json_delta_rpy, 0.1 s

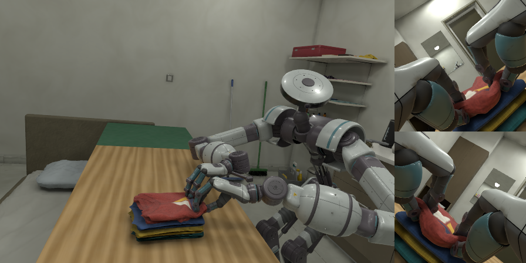R 812 104 91, 63 0 -78, 77 7 63, 3, tips 23 42 154, 31 65 155, 11 66 156. L 831 202 93, 58 -28 -76, -65 40 -65, 2, tips 22 -43 154, 31 -66 156, 5 -66 154. Base. Camera 1288 917 551, -49 -84 -22, -87 47 11

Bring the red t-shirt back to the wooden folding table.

{"right": {"position": {"x": 0.8, "y": -0.3, "z": 2.9}, "grip": 0.00}, "left": {"position": {"x": 0.5, "y": 0.4, "z": 1.5}, "grip": 0.00}}
